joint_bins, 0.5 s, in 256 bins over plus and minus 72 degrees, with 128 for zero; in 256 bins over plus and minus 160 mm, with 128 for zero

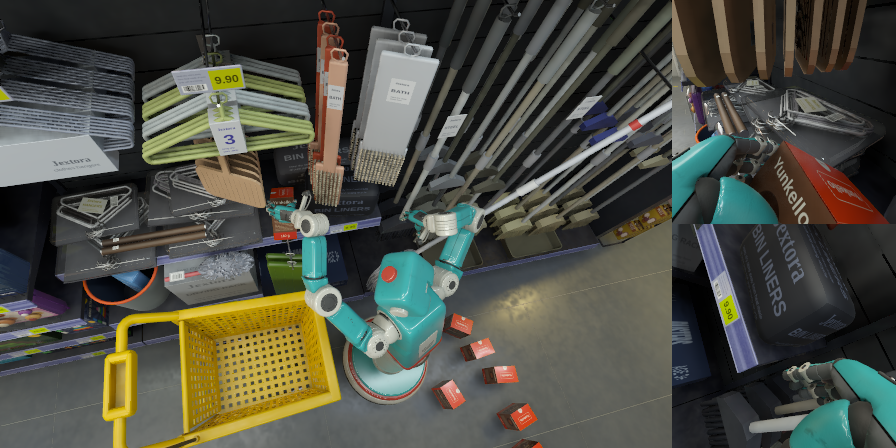R joints 152 56 -63 120 -69 116 -111, 279 -153 867, 0 0 -100, 100 0 0, 63, tips 10 -8 81, 14 69 82, 3 70 83, -8 70 80, -19 69 68. L joints 149 24 -91 53 -110 77 -74, 546 144 953, 69 -41 -60, -51 -86 -1, 63, tips 9 5 81, 14 -71 81, 2 -70 82, -9 -70 80, -19 -67 69. Torso joints 28. Camera 81 389 1880, 31 -32 -90, -62 -79 7

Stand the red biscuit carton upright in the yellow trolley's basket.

128 128 128 128 128 128 128 255 128 128 128 128 128 128 128 128 128 128 128 128 128 128 128 134 128 124 137 124 143 143 204 128 129 128 128 128 128 128 128 128 129 129 128 128 128 128 128
